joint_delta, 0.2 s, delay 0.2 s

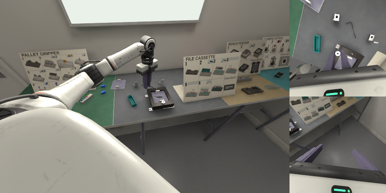R joints 47 130 -12 142 -58 62 36, 326 -328 324, 56 4 -83, 0 -100 -5, 128. L joints 68 42 -52 74 -113 106 104, 555 339 106, 1 0 -100, 99 -16 1, 21. Torso joints 401. Base. Head 36 45. Camera 135 48 513, 57 42 -71, 59 -80 0

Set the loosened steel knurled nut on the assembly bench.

R499500501500500500500500 L452599469596553449011480 B500500500 E499500
